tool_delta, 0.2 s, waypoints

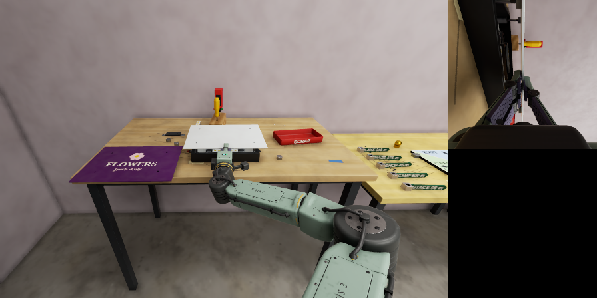R 8 394 731, 5 -3 100, 0 -100 -3, 3. Base. Camera 476, 0 48 88, 100 0 0

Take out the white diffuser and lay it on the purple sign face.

R500515500498500500497 B500500500
